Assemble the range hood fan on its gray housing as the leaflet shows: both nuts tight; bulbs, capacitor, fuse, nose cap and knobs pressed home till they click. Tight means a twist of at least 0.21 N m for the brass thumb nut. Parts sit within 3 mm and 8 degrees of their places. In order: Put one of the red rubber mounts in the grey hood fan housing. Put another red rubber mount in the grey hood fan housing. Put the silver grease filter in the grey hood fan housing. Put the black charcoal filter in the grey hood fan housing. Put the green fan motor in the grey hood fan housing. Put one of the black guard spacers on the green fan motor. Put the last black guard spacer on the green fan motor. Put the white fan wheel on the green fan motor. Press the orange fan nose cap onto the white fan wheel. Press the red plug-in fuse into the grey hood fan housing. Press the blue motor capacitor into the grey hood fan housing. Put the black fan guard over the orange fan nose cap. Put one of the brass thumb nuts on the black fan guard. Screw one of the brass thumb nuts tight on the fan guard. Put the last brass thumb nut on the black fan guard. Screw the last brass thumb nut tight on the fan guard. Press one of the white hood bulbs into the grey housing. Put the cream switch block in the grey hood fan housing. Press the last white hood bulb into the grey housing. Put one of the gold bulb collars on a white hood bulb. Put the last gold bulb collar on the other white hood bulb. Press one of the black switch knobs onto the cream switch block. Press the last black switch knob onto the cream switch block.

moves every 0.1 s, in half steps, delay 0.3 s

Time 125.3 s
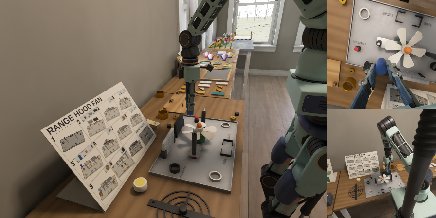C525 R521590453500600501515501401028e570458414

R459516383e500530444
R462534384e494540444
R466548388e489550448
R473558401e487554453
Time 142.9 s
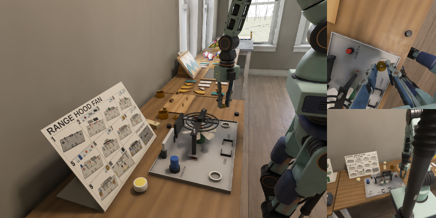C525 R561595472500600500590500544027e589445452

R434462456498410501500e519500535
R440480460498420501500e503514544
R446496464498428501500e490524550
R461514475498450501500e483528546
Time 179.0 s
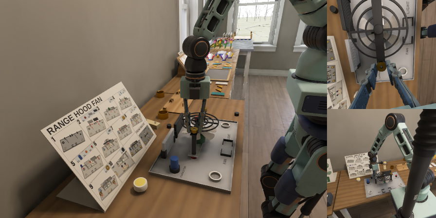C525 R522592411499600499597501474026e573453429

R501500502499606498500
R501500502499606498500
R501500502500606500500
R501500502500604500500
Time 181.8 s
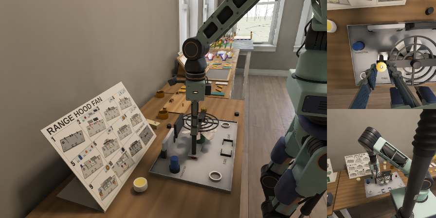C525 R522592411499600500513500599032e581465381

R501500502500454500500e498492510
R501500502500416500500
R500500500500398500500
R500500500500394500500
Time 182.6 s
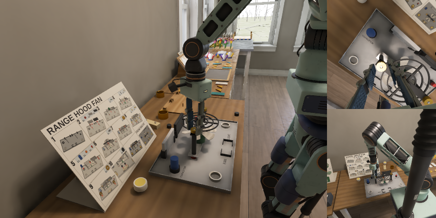C525 R522592411499600500436500577037e580461388

R500500500500396500500
R500500500500394500500
R500500500499394498500e494492533
R498500501500394500500
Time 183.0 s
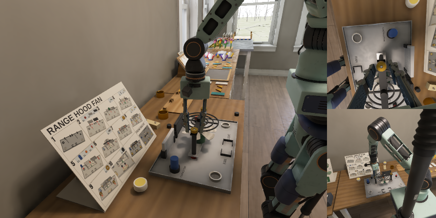C525 R522592411499600500400499497037e578456399

R500500500500396500500
R500498500500396500500
R499500498500394500500
R500500500500394500500
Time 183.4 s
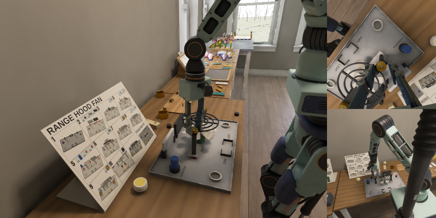C525 R522592412499600500432499426037e577454406

R500500500500394500500
R500500500499396498500
R500500500500394500500
R500500500500394500500
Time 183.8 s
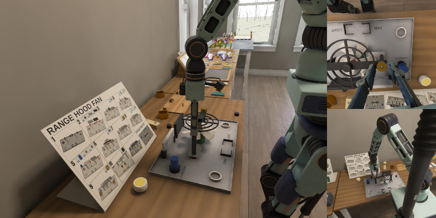C525 R522592412499600500496500400037e576453413

R502500499500394500500
R500500500500396500500
R500500500500394500500
R502500499500396500500e495502528
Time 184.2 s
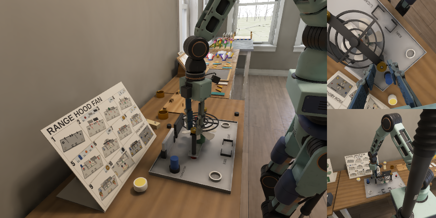C525 R522592411499600500569500428037e574452421

R502500499500396500500
R502500499500394500500
R501502502500396500500
R500502500500394500500
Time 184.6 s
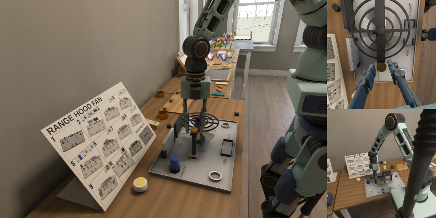C525 R522592411499600500600501499037e573452428

R500500500500394500500
R500498500500394500500
R501500502500394500500
R500502500500396500500
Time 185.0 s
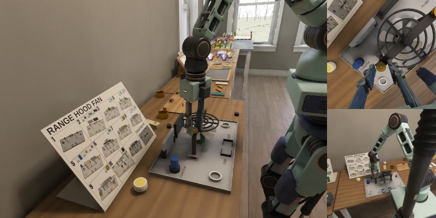C525 R522592411499600500570501571037e572454436

R500500500500394500500e495514535
R500500500500400500500
R501500502500440500500
hold
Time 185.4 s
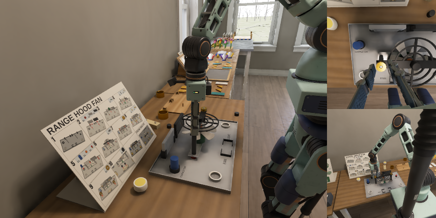C525 R522592412499600500498500600037e571457445

R500500500500498500500
R500500500500500500479
hold
hold
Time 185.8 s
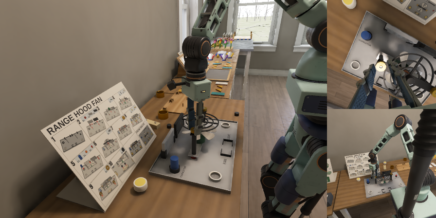C525 R522592412499600500461500592037e570458450

hold
hold
hold
hold
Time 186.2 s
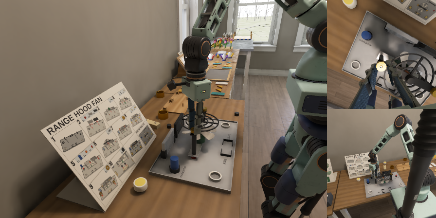C525 R522592412499600500461500592027e570459450

hold
R500500500500544500500
R500500500500590500500
R500500500500608500500
R498500501500606500500
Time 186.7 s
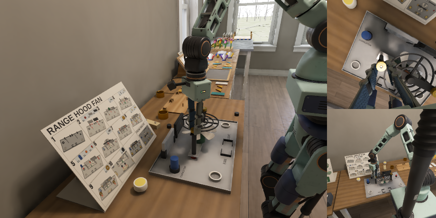C525 R522592412499600500461500592026e570459450

R498500501500606500500
R499500503500606500500
R499500503500604500500
R499500503500606500500
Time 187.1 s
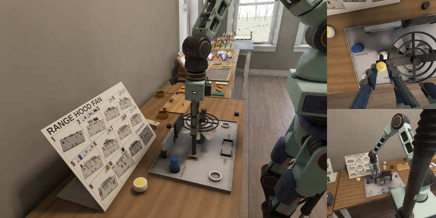C525 R522592411499600500533501595026e571456442

R499500503500606500500
R499500503502608499500
R501500502502606499500e507494454
R501500502502606499500
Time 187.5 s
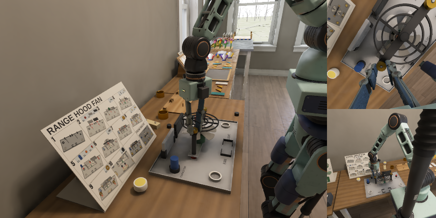C525 R522592411499600499590501543026e572454435

R502500504502606499500
R502500504502604499500
R502500504502608499500
R502500504500608500500
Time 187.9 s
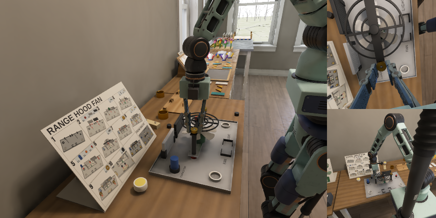C525 R522592411499600499593501464026e573452426

R502500504500604500500
R503500501501606497500
R503500501501608497500
R503500501500608500500
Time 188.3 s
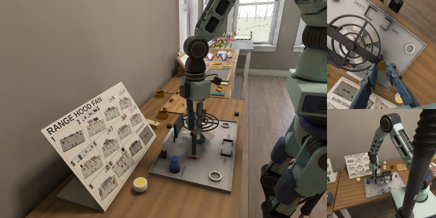C525 R521592411499600499540500408026e575452419

R503500501500606500500e507506456
R503500501500606500500
R503500501500606500500
R503500501502606499500
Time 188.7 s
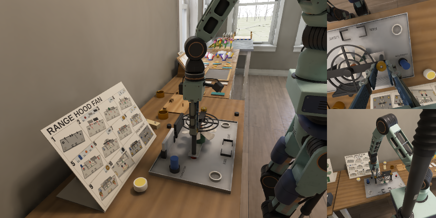C525 R521592411499600499453499412026e576453408

R502500499502606499500
R502500499500606500500
R502500499500608500500
R502500499500606500500
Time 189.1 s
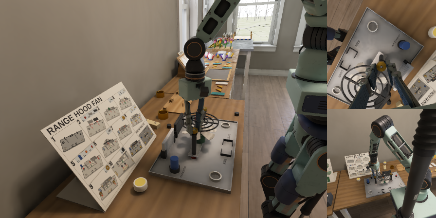C525 R522592412499600499407499463026e577455402

R500500500502606499500
R500500500502606499500
R500500500500606500500
R500500500500606500500
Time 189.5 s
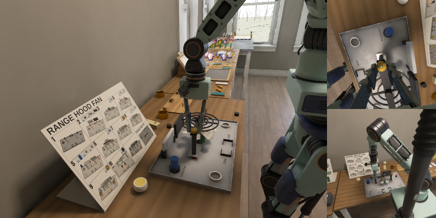C525 R522592411499600499409500541026e579458394

R500500500500606500500e509528455
R500500500500598500500
R500500500502560499500
R500500500502522499500
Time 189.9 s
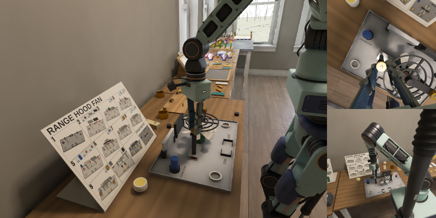C525 R522592411499600499466501594026e580462386

hold
hold
R500500500500500500512
hold
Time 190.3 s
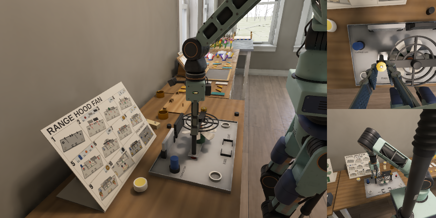C525 R522592411500600499513501599025e581466380

hold
R500500500
R500500500502492499500
R501500502500454500500
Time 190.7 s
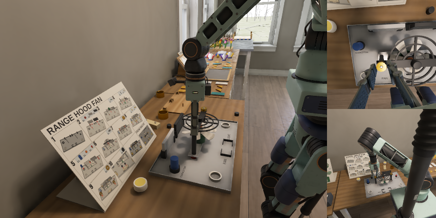C525 R522592411499600499513501599036e581466380

R500500500500416500500
R499500503500398500500
R500500500500394500500
R500498500500392500500
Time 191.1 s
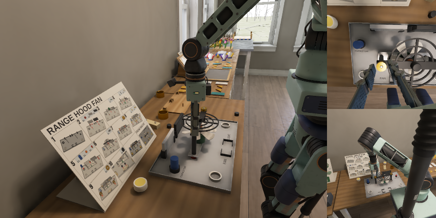C525 R522593411500600500498500600037e581465381

R500498500500396500500
R498500501500396500500
R498500501500394500500e493486535
R500500500500394500500
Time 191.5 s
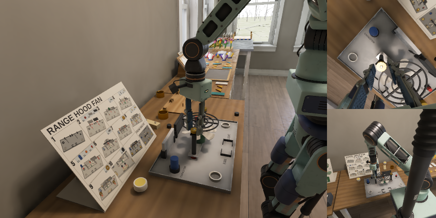C525 R522592411500600500428500569037e580460390

R500500500500394500500
R500500500499394498500
R500500500499396498500
R500500500500394500500
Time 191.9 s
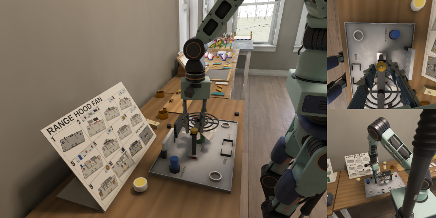C525 R522592411499600500400499497037e578456398

R500500500498394501500
R500498500500394500500
R500500500500394500500
R499500498499394498500e493498531
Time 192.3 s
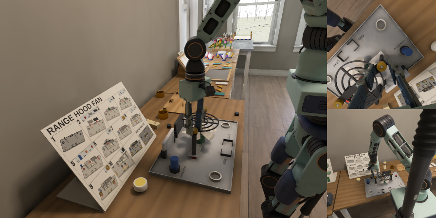C525 R522592412499600500433500426037e577454406

R500500500499394498500
R500500500500396500500
R500500500500396500500
R500500500500396500500
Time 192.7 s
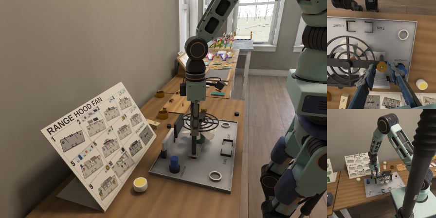C525 R522592411499600500507500400037e575453414

R500500500500394500500
R502500499500394500500
R502500499500396500500
R500500500500394500500
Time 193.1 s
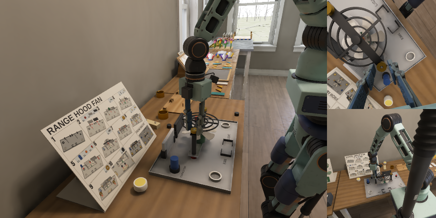C525 R522592411499600500576500435037e574452422

R500500500500394500500
R501500502500396500500
R503502501499396498500e493508535
R500502500499394498500
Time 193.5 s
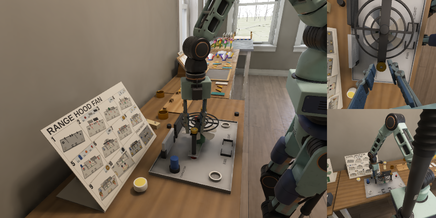C525 R522592411499600500600501510037e573453430

R500500500500394500500
R501500502500396500500
R500500500500396500500
R500500500498394501500
